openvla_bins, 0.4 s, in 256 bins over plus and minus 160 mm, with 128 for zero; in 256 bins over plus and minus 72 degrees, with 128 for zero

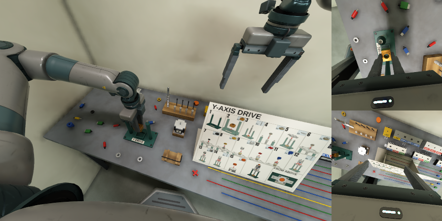R 265 -82 417, 0 64 77, 99 12 -10, 128. L -132 79 610, 0 64 77, 29 -73 62, 30. Base. Head 9 50. Camera 1397, 0 -64 -77

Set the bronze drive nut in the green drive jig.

128 128 128 128 128 128 255 129 136 138 128 128 128 38 128 128 128 128 128
